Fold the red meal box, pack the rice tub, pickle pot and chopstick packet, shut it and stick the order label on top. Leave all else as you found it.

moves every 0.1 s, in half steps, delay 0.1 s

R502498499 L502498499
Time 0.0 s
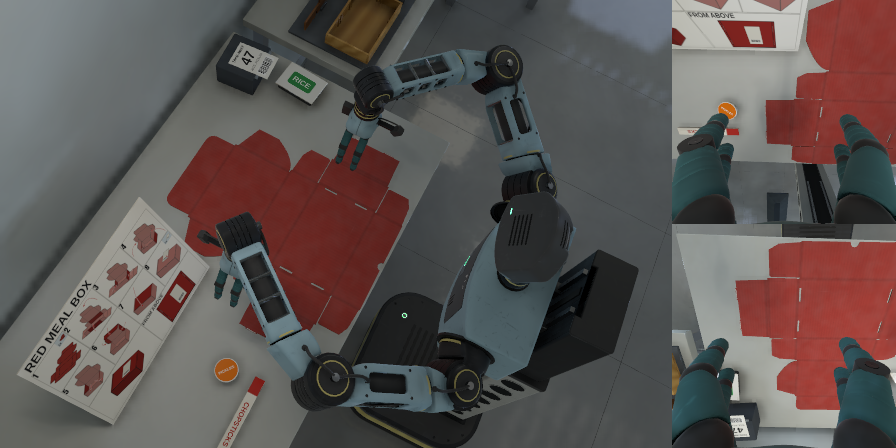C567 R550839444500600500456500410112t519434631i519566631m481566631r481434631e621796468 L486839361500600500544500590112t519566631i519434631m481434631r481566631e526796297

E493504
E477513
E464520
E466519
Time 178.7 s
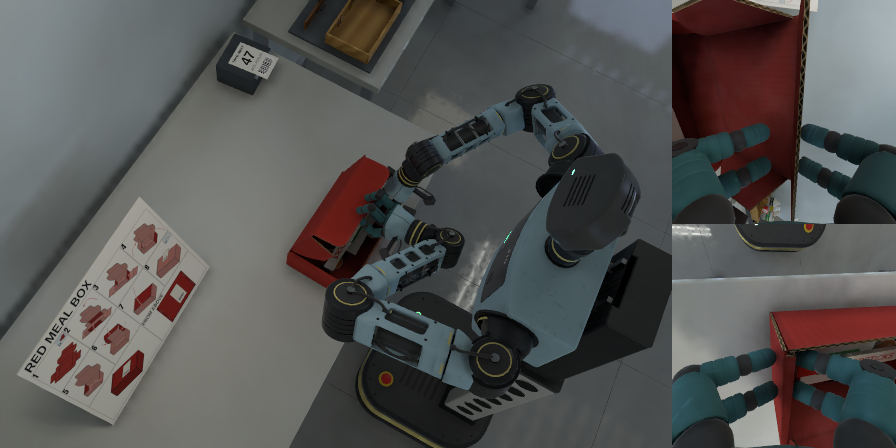C567 R572881424474596489453478414018t519482608i519517609m481517608r481484608e655823463 L551836400417527549476404514028t519524609i519479608m481479609r481523609e537799330

R530436545t500495501i500506500m500506500r500494501 L508440494471500450500t500504503i500493503m500493503r500506503
R542446568m500503501 L491442505469500446500r500503503
R557458587t500499501 L481442510469500444500t500504504i500495504m500496504r500504504
R565466599 L475446513469500444500t500504503i500495504m500495504r500504504e487462480
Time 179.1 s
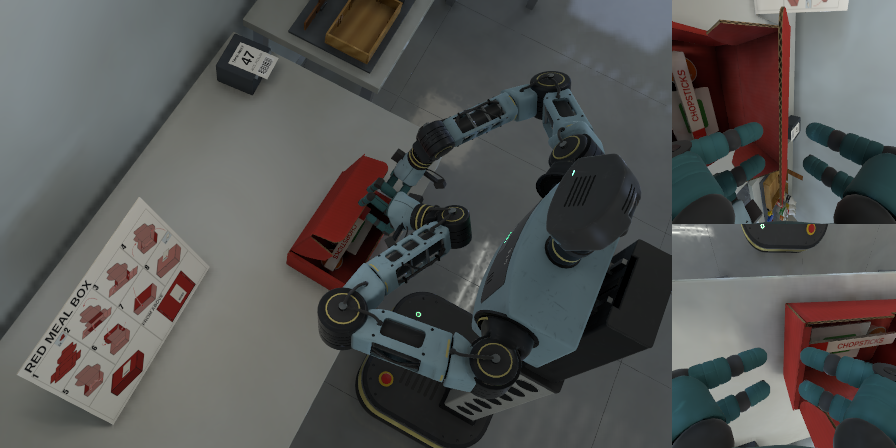C567 R577872432473596489453478414028t519478608i519522609m481522609r481478609e661816467 L551828400428555542453416528037t519527611i519473611m481473611r481527612e535797325

R568472604 L472454515468502442500t500505504i500495504m500495504r500505504e490448485
R568472604 L468462517468502442500t500507505i500493505m500493505r500507505e493448495
R569472606 L463474520469500442500i500494504e499462507
R566472601 L457484522469500442500t500506505i500493506m500493506r500506505
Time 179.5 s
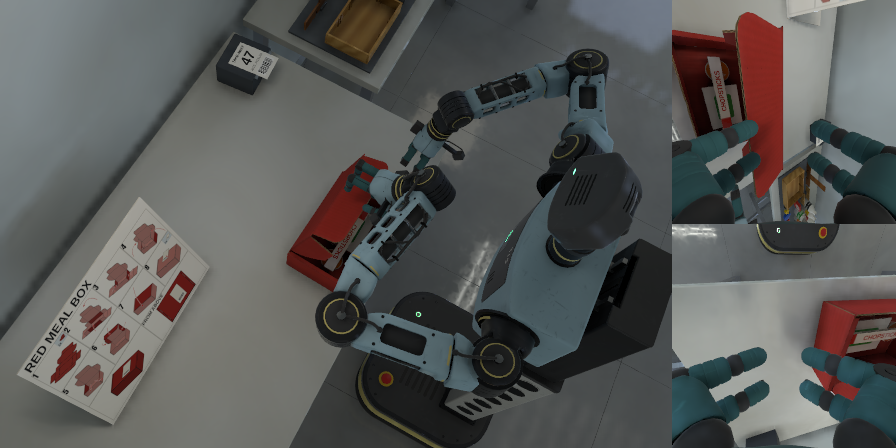C567 R589867449473596489453477414029t519478609i519523609m481523609r481478609e675799470 L546822403450582528430443542050t519534617i519467616m481467616r481533616e534789323

R547478572 L456490523469500442500m500495504
L457498522471500445500r500503503
L470500516480500461500
R503498501 L483500507
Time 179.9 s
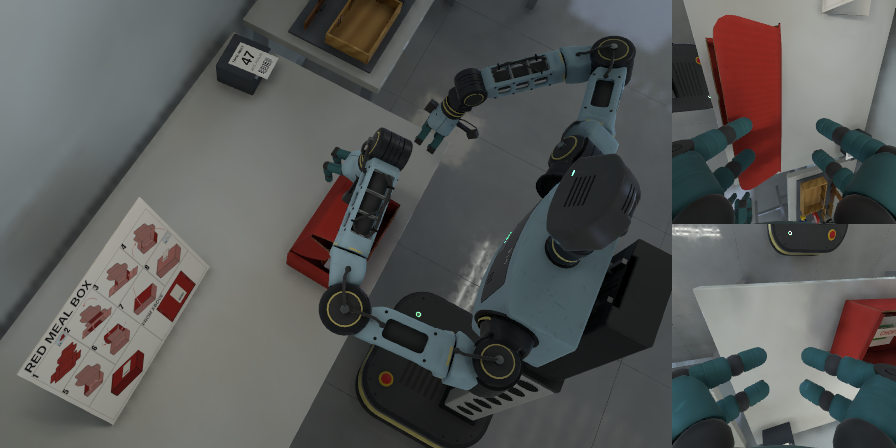C567 R596864460473596489453477414029t519478609i519523609m481523609r481478609e683786469 L540821407480597511416477549060t519538621i519462621m481461621r481538621e535787327

hold
hold
hold
hold
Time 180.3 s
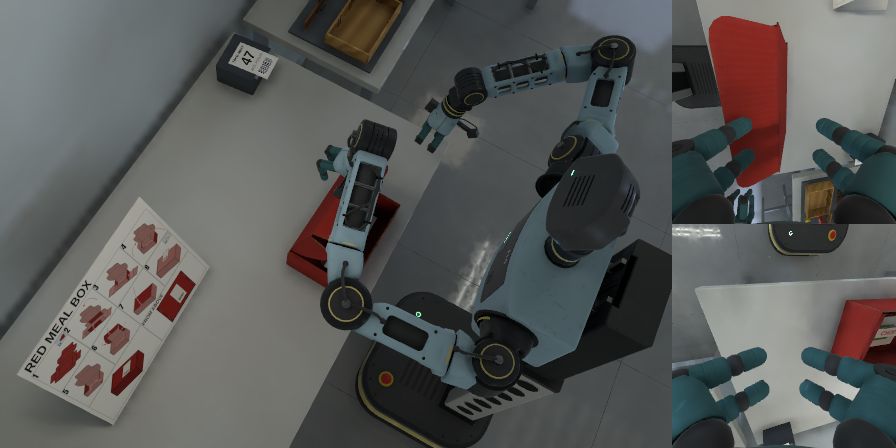C567 R596864461474596489453478414029t519478609i519523609m481523609r481478609e683785469 L538821408485599508415483550060t519538621i519461621m481461621r481539621e536787330

Rt500498503i500502503m500502503r500498503
Rt500489513i500511513m500511513r500489513
Rt500475520i500527521m500527520r500473521
Rt500463518i500535520m500535519r500464520
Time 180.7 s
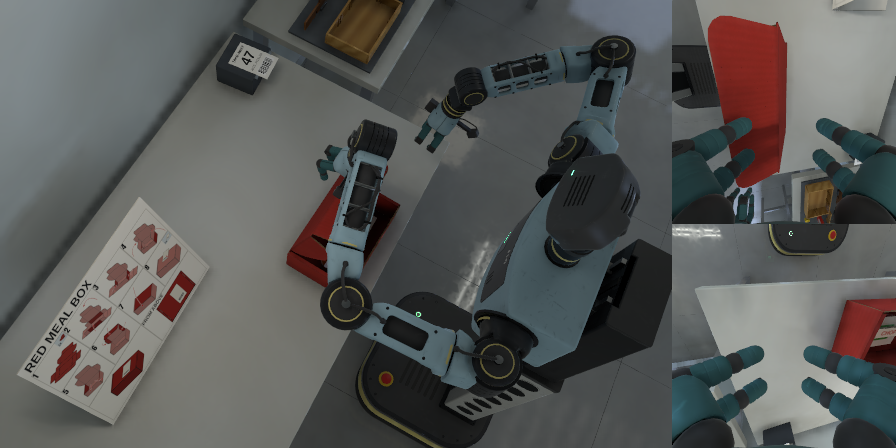C567 R596864461474596489453478414040t519472617i519528615m481528616r481473616e683785469 L538821408485598508415483550060t519538621i519461621m481461621r481539621e536787330

Rt500468510i500533512m500533511r500467512
Ri500519504m500519504r500481504
Rt500492500i500511500m500511500r500489500
Rr500495499
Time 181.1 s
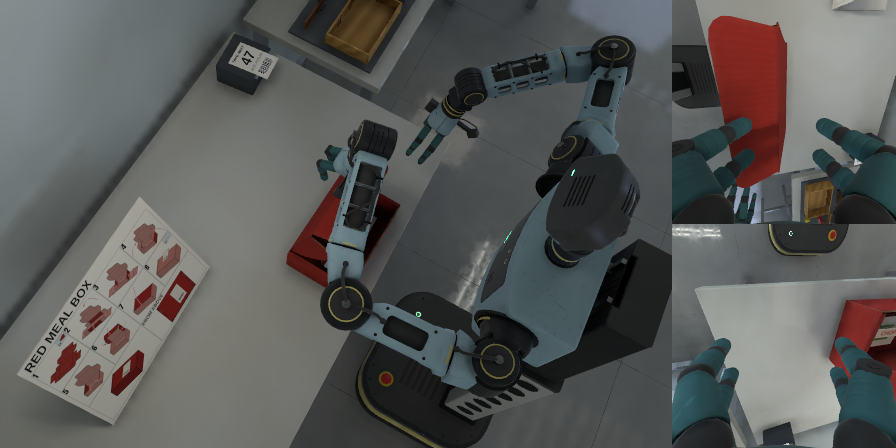C567 R596864461474596489453478414110t519436631i519562632m481562631r481438632e683785469 L538821408485598509415483550060t519538621i519461621m481461621r481539621e536787330

hold
R490498503507492501500t500502501i500497501m500496501r500503501 L504508495
R473496512520480503500t500508502i500488503m500487503r500512503 L509522491
R457494522531470507500t500505500i500496500m500495500r500504500 L512536489
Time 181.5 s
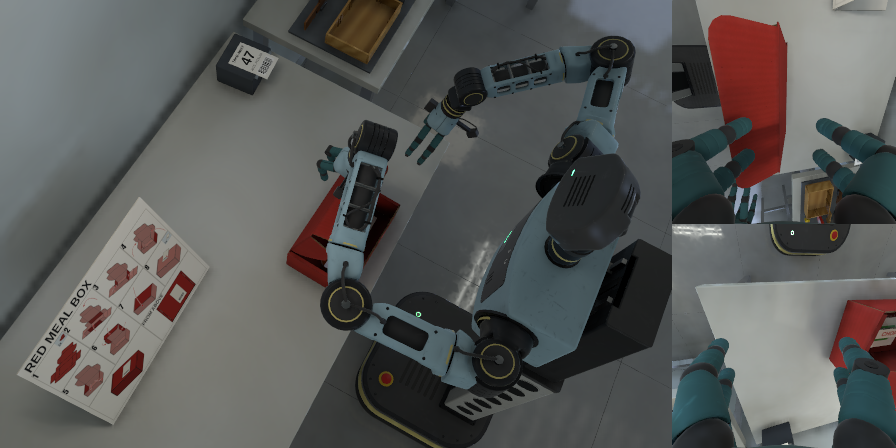C567 R596864461474596491455479413112t519435632i519565632m481564631r481436632e683786469 L539822407485598509415482550060t519538621i519461621m481461621r481539621e536787329

R449494527536464508500i500498499m500499499r500502499 L514544488
R446492531538464507500t500501498i500500498m500500498r500500498 L523548483499500498500
R443492530539462509500t500500499i500501500m500501500r500499500 L537552476497500495500
R443492530540462508500t500508501i500488502m500486502r500512502 L550552470495500491500
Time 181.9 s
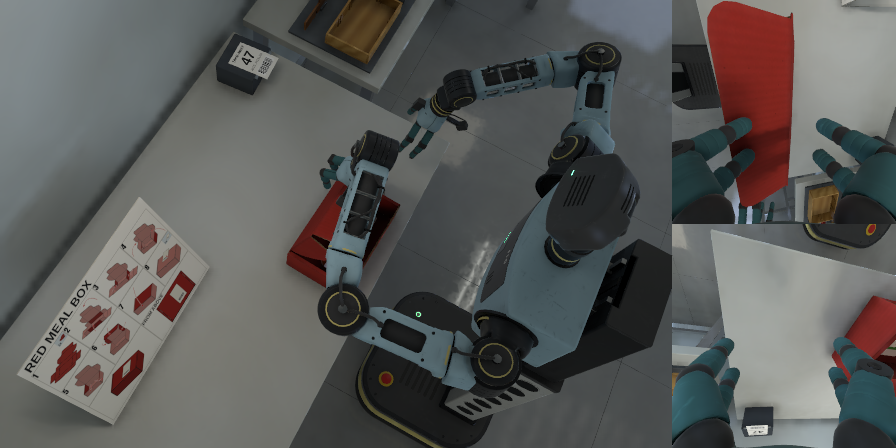C567 R587863466471596504475496403103t519440631i519560632m481559631r481441631e679793470 L541829406485599508415483550060t519538621i519461621m481461621r481539621e535791328

R443492530540462508500t500504500i500496500m500497500r500504500 L553554468494500489500
R443492530540462508500t500505500i500498499m500497499r500502499 L546558471493500488500
R444494531539462509500t500502499i500500498m500500498r500500498 L532568479493500486500
R446494531539462509500t500504500i500499499m500498499r500502499 L519576485492500484500
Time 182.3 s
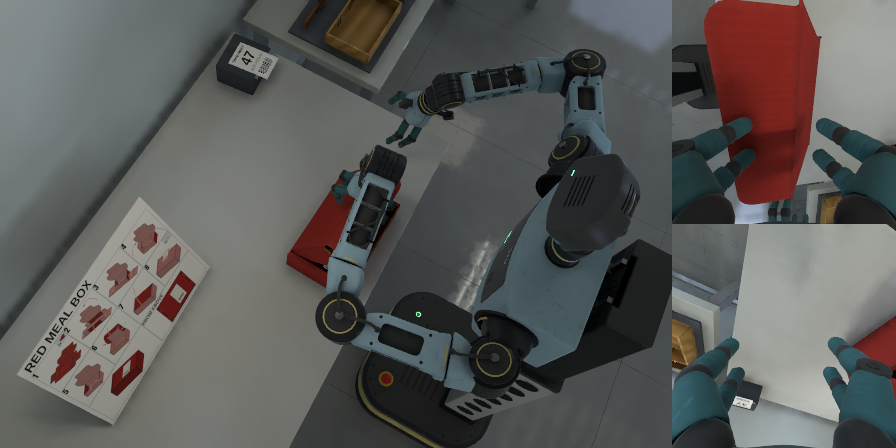C567 R577862472465592518496517402093t519446631i519555632m481554632r481445632e673800471 L549838401491599505414490551060t519538621i519462621m481461621r481539621e535796325

R446494531539462509500t500504500i500497500m500496500 L511582490492500484500
R446494531541462510500t500505500i500496500m500495500r500504500 L504578495495500491500
R444494531541460510500t500504500i500496500r500505500 L499570498501500502500
R444494531540460508500t500505500i500496500m500495500 L499560498507500514500
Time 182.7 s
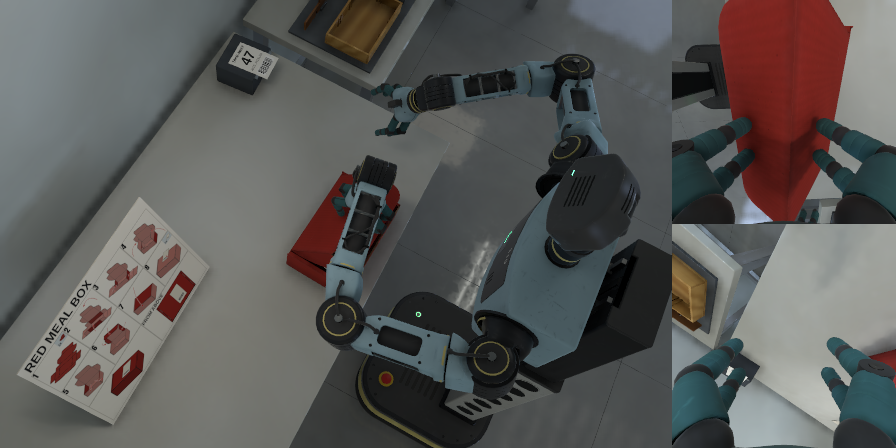C567 R568861478455585528516539409085t519451631i519552631m481550631r481448631e669805471 L551851400498600501414498551061t519538621i519461621m481461621r481539621e536803325

R444494531539462509500t500504500i500496500m500496500r500505500e477510499 L504554495515500524500m500501500
R444494531539462509500t500505500i500496500m500495500r500505500 L511552492518500529500
R446494531539462509500t500504500i500496500m500495500r500505500 L516548487518500531500i500502500m500502500
R446496531540460508500t500505500i500496500m500495500r500505500 L519546485518500529500
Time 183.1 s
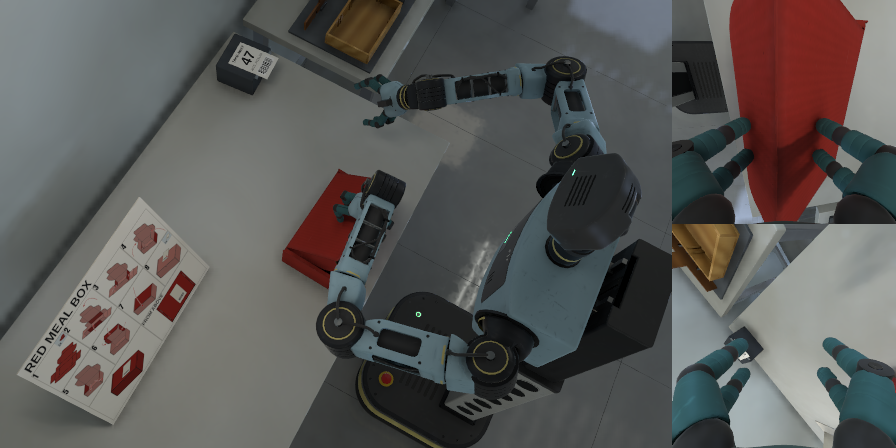C567 R559860484445576535532558426076t519456631i519548631m481545631r481454631e665807471 L552860399486599508415484550061t519538621i519461621m481460621r481539621e537806322

R446494531541460510500t500504500i500496500m500495500r500505500 L519542488516502526500
R446494531540460511500t500505500i500490500m500495500r500505500 L517542489515500524500m500503501
R447494532539462509500t500504500i500496500m500495500r500505500 L515544490514500522500i500502500
R445494533539462509500t500505500i500495500m500495500r500505500 L519534488505500509500t500502506i500499506m500500506r500502505
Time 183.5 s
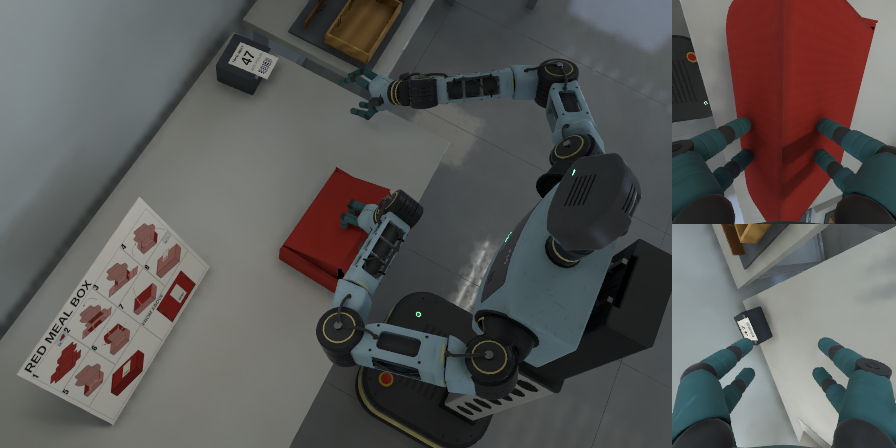C567 R548859491432563537545576453063t519462631i519540631m481539631r481460631e661810470 L555869398470594517419465548062t519539621i519461621m481460621r481540621e538810320

R445494533539462509500t500504500i500495500m500495500r500505500 L524514485492500484500t500503507m500500507r500502506
R456496528533468507500r500505500 L527498483481500463500t500505511i500497511m500498511r500504511
R473496517521478505500i500495500 L522492486475500452500t500503508i500497509m500499509r500503509
Rt500506499i500492499m500491499r500509499 L519496488474500455500t500504507i500495505m500496507r500504508
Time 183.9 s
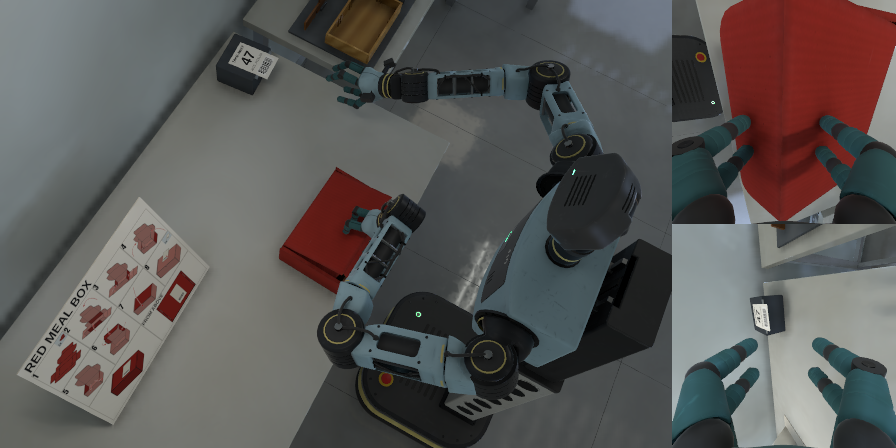C567 R540859496424554535548584475055t519465631i519537631m481535631r481464631e657811470 L558870396479597512416476549071t519545630i519458629m481458630r481544629e538811319

Rt500510499i500487498m500486498r500513498 L515504490479500464500i500497501m500496501r500503505
Rt500499500i500499500m500501500r500499500 L513512491487500475500t500503501i500500499m500498499r500501502
Ri500503500r500496500 L510520493t500491499i500515499m500514498r500483499
Rt500494501m500508501r500493501 L506520495t500479497i500531495m500531495r500465494
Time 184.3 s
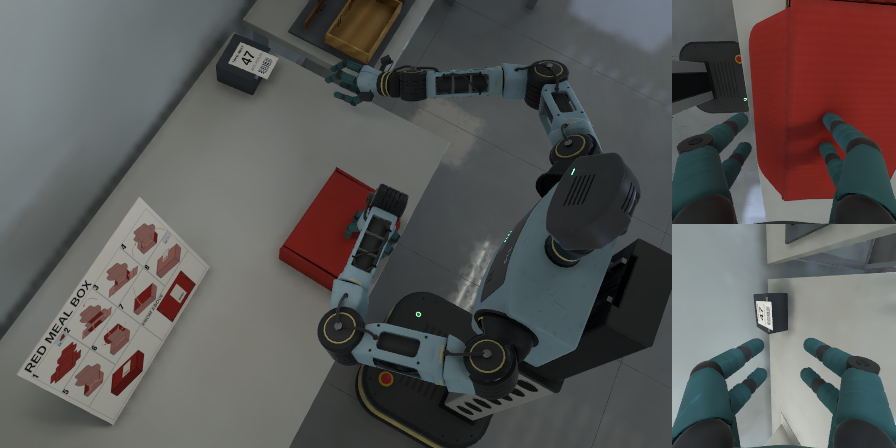C567 R539859496422553534549585479043t519470631i519529631m481528630r481471630e656811470 L561871394498600501414498551078t519550634i519455632m481455633r481550634e539812321

L506518495t500469494i500542489m500542489r500452487
L503504494i500533490r500457488
L498476496t500488497i500509498m500510497r500478494
L496460500t500522501i500462506m500463505r500534504
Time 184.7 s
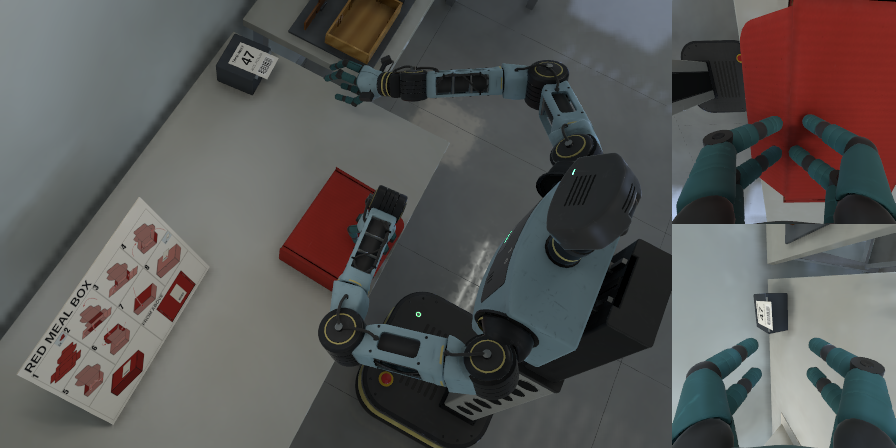C567 R540859496422553534549585478052t519466631i519534631m481534631r481466631e656811470 L561872394499600501414499551013t519523629i519494624m481493624r481509625e539813320

L496464500499500498500t500532502
Lt500533500
Lt500511499r500520499
Lt500498500r500512499
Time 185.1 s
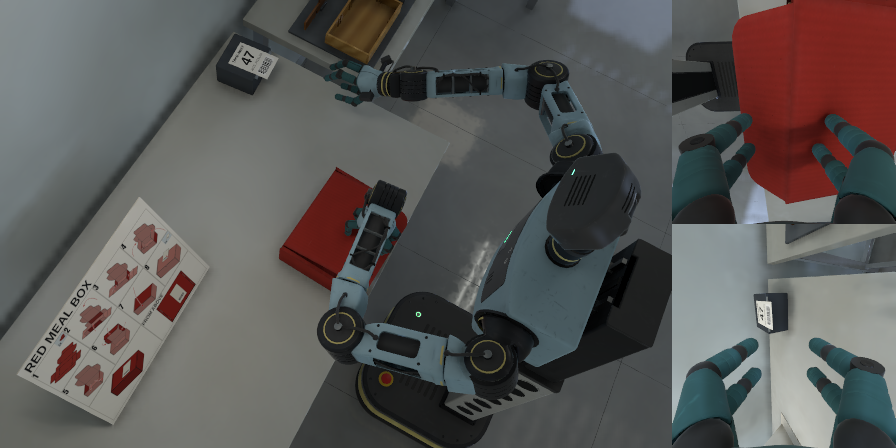C567 R540858496422553534549585478052t519466631i519534631m481534631r481466631e656811470 L560867394500600500414500551083t519555630i519455631m481456631r481545631e538811321

Lt500493501m500497500r500509499
hold
Lt500496500r500502500
Re492484506 Lr500497500
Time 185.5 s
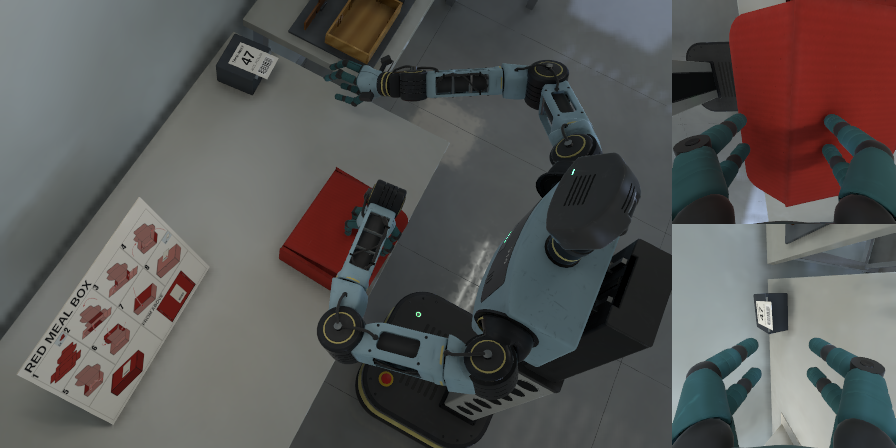C567 R539859496422553534549585478052t519466631i519534631m481534631r481466631e656811470 L560867394500600500414500551080t519550631i519453631m481453631r481553630e538811321

Re487466514 Lr500495501
Re480452517 Lt500497500
Re482448516
Re478448514 Lr500497500
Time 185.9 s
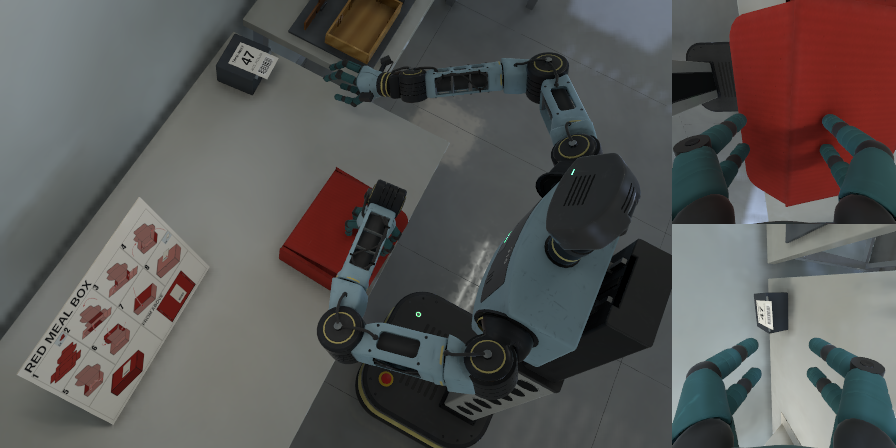C567 R539858496422553534548585479052t519466631i519534631m481534631r481466631e655806472 L560867394500600500414500551078t519547631i519453631m481453631r481549631e538811321

Re479450511
Re473448509 Lt500499501r500497500
Re472448508
Re469450505 Lr500498500
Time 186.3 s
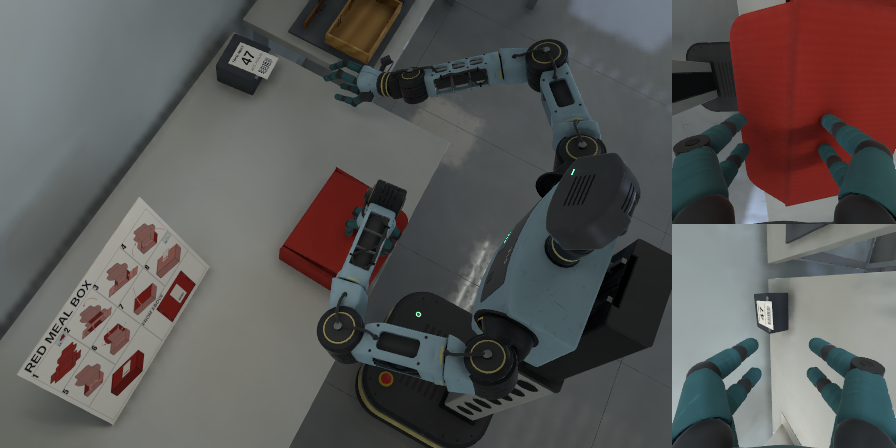C567 R539858496422553534548585479052t519466631i519534631m481534631r481466631e652798474 L560867394500600500414500551077t519547631i519453631m481453631r481548631e538811321

Re468450503 Lr500499500
Re464450501 Le499496503
R492508477494494497500
R474520441485484492500
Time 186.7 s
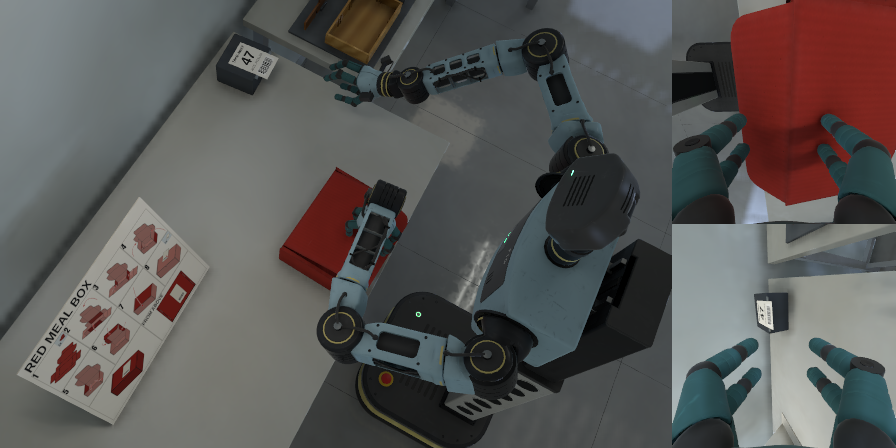C567 R539858496422553534548585478052t519466631i519534631m481534631r481466631e648790475 L560867394500600500414500551077t519547632i519453631m481453631r481547631e538811321

R459530409478476489500
R450536391473470487500 Lt500500499
R447536386470468486500
R447538386470466486500
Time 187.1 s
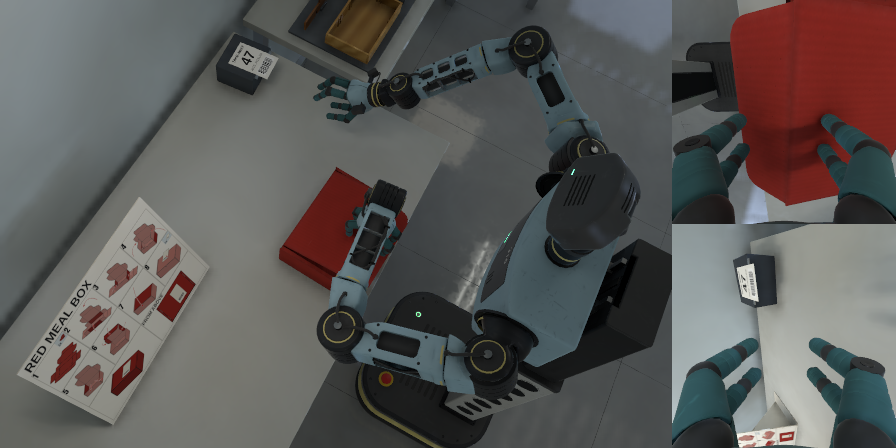C567 R531865479422561513557578475052t519466631i519534631m481534631r481466631e636786472 L560867394500600500414500551077t519547631i519453631m481453631r481547631e538810321

R447536386470466486500 Lr500501500
R447536386470466486500
R446536384470468486500
R444536385470468486500
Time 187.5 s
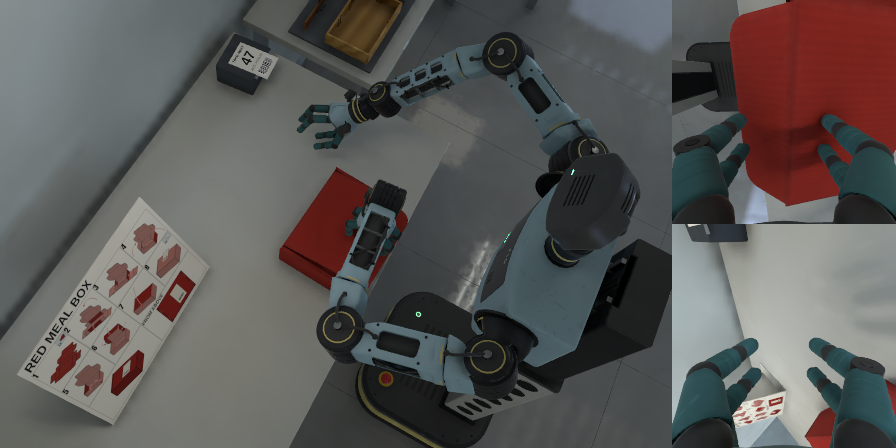C567 R522871460427567487568569474052t519466631i519534631m481534631r481466631e620784465 L560867394500600500414500551077t519547631i519453631m481453631r481547631e538810321

R444538385470468486500e415544432 Lt500500501
R444538385470466486500e426570428
R450538386470468486500e437588422 L505502497503500505500
R452536392473470487500e444602410 L509506495507500514500
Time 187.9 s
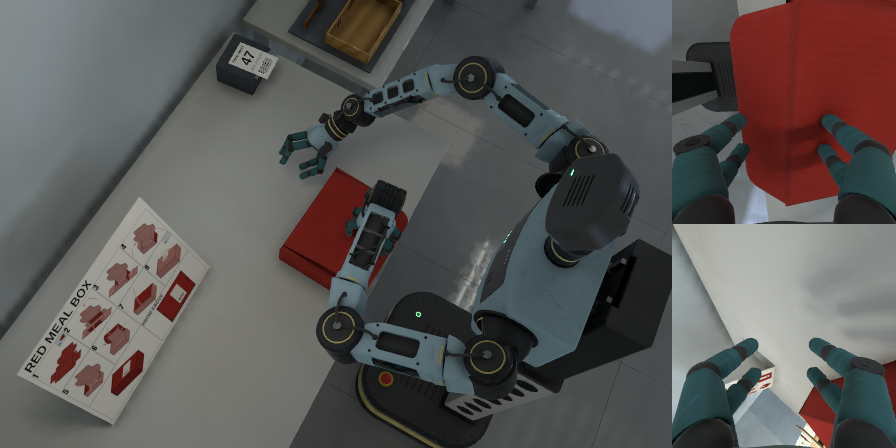C567 R513877443436568465576560476052t519466631i519534631m481534631r481466631e609790457 L560867394500600500414500551078t519547631i519453631m481453631r481547631e538810321

R471532411479478491500e462586423 L512510494514502522500
R496524437e484554461 L513510491516502526500
R514514459495496498500e503520496 L516512492517502527500
R523508470e509502513 L516512492517500527500r500499500
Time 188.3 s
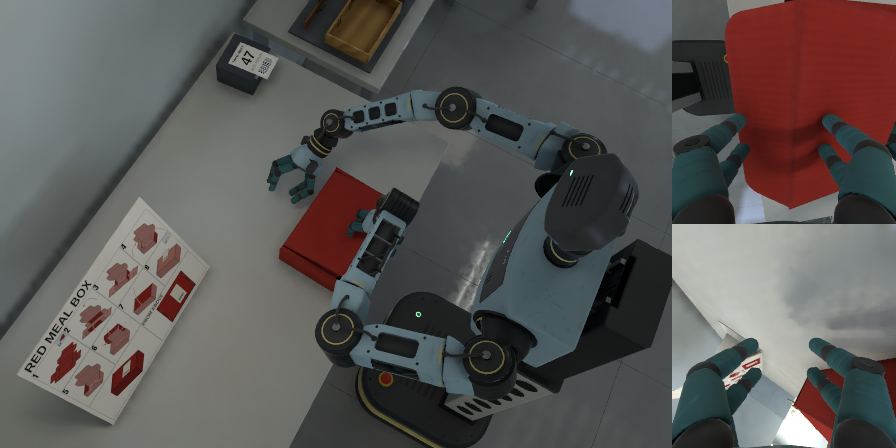C567 R508882429444566450582553479052t519466631i519534631m481534631r481466631e602803446 L561869393488599507415485551078t519548631i519453631m481453631r481548631e538811320

R518504479e509500513 L513516495518500531500
L507520496520500534500
L502518499521500536500
L498512501520500534500t499499499
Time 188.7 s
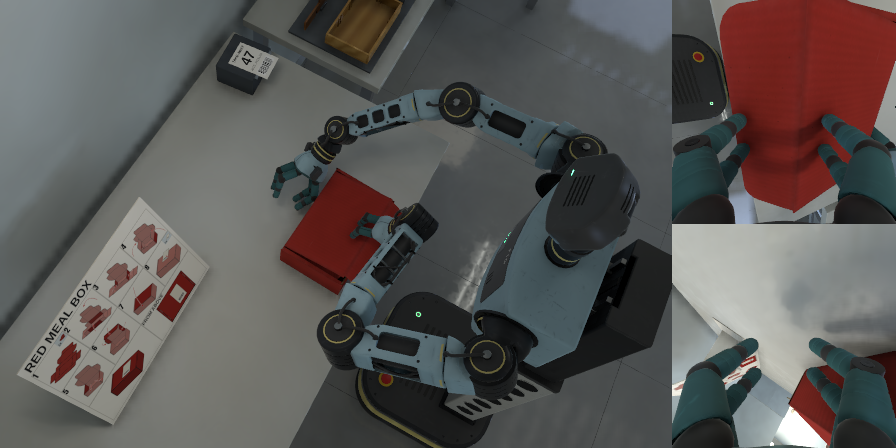C567 R510883426444566449582553479052t519466631i519534631m481534631r481466631e604803448 L563871393470594518420465548078t519547632i519453631m481453631r481547631e538812319

L495500503518500529500
R504498498 L491488505515500524500t500500499
L488478507t501501500
Rm500501500 L486472507502500504500
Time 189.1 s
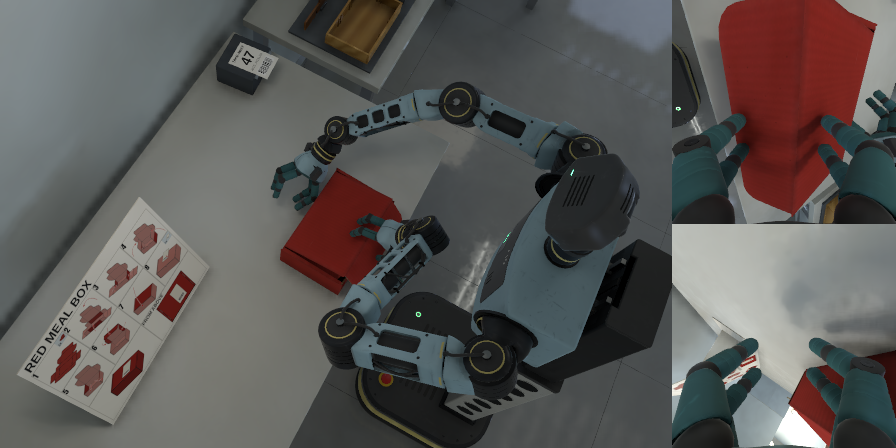C567 R510883426444566449582553479052t519466631i519534631m481533631r481466631e604803448 L561871394455585527427448544078t518546631i519452631m481452631r481547631e539813320

L482468509497500495500m500501500
L481466510494500489500
Rm500502500 L484472508494500489500m500502500
Li500502500
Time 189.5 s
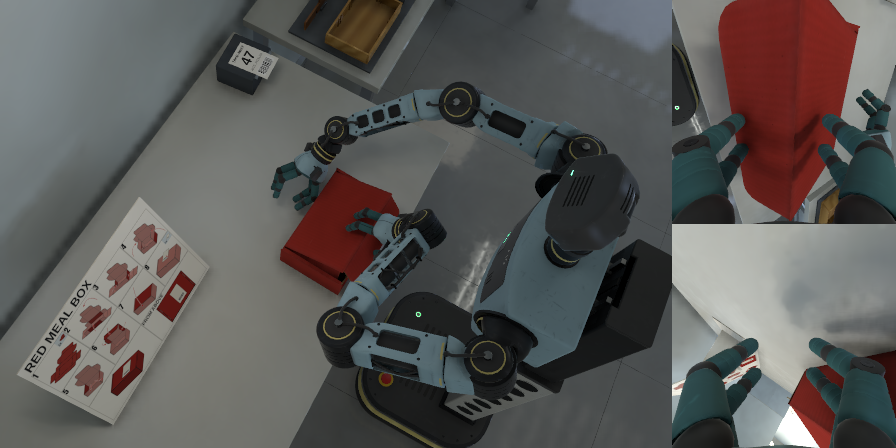C567 R510883426444566449582553479052t519466631i519534631m481533631r481466631e604803448 L558866396458587526425450545080t519547631i519451631m481451631r481547631e538811320

hold
Lm500503500
Rm500502500 Li500503500
Li500503501m500503501
L500498500t500498501i500503501m500503501r500498501
